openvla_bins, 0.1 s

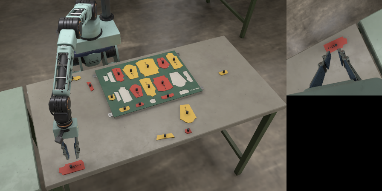R -316 259 1312, 2 80 59, -99 11 -12, 30. Base. Camera 1222, 2 -66 -76

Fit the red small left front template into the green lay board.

126 134 127 127 124 122 55 128 128 128
